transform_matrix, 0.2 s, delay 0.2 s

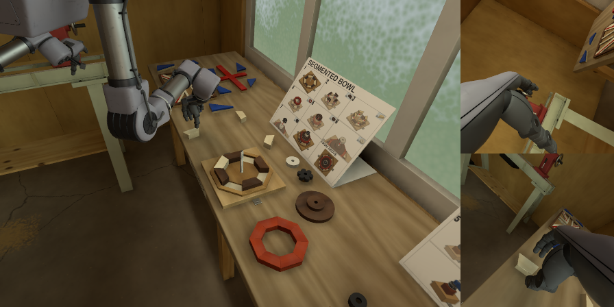R 336 -202 860, -1 0 -100, 59 81 0, 47, tips 15 16 124, 23 78 126, 5 78 126, -11 40 66, -27 38 59. L 399 339 1004, 37 52 -77, -87 -11 -48, 96, tips 15 12 123, 26 -105 124, 5 -106 125, -16 -106 122, -40 -102 103. Base. Camera -474 -650 1461, 72 26 -64, 34 -94 -1
right matrix: -0.805 0.593 -0.007 0.336 0.593 0.805 0.002 -0.202 0.007 -0.002 -1.000 0.860; gripper: 0.047; thumb: 0.015 0.016 0.124; index: 0.023 0.078 0.126; middle: 0.005 0.078 0.126; ring: -0.011 0.040 0.066; little: -0.027 0.038 0.059
left matrix: 0.333 -0.869 0.365 0.399 -0.848 -0.107 0.519 0.339 -0.412 -0.483 -0.773 1.004; gripper: 0.096; thumb: 0.015 0.012 0.123; index: 0.026 -0.105 0.124; middle: 0.005 -0.106 0.125; ring: -0.016 -0.106 0.122; little: -0.040 -0.102 0.103
base: 0.000 0.000 0.000

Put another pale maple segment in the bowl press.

right matrix: -0.779 0.628 -0.004 0.346 0.628 0.779 -0.006 -0.190 0.000 -0.007 -1.000 0.860; thumb: 0.015 0.015 0.124; ring: -0.012 0.040 0.066
left matrix: 0.332 -0.870 0.365 0.398 -0.850 -0.107 0.516 0.338 -0.410 -0.482 -0.775 1.004
